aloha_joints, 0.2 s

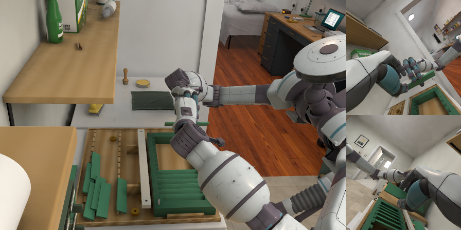R joints 90 47 -39 116 127 -47 -43, 630 -6 207, 1 76 -65, 0 65 76, 32, tips 22 32 153, 33 84 155, 9 84 155. L joints 108 53 -54 107 143 -49 -53, 671 45 248, 0 -73 -69, 0 69 -73, 28, tips 21 -34 153, 30 -82 155, 6 -82 155. Torso joints 274. Base. Camera 873 1059 825, -14 -87 -48, -99 12 7
[1.878, 0.925, -0.951, 1.876, 2.502, -0.849, -0.920, 0.23, 0.021, -0.034, 0.153, 0.030, -0.082, 0.155, 0.006, -0.082, 0.155, 1.576, 0.815, -0.680, 2.023, 2.214, -0.822, -0.743, 0.27, 0.022, 0.032, 0.153, 0.033, 0.084, 0.155, 0.009, 0.084, 0.155, 0.274, 0.000, 0.000, 0.000]

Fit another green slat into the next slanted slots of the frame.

[1.863, 0.914, -0.949, 1.872, 2.506, -0.848, -0.928, 0.24, 0.021, -0.034, 0.153, 0.030, -0.082, 0.155, 0.006, -0.082, 0.155, 1.576, 0.814, -0.680, 2.022, 2.214, -0.823, -0.744, 0.14, 0.022, 0.040, 0.152, 0.033, 0.079, 0.154, 0.009, 0.080, 0.153, 0.274, 0.000, 0.000, 0.000]
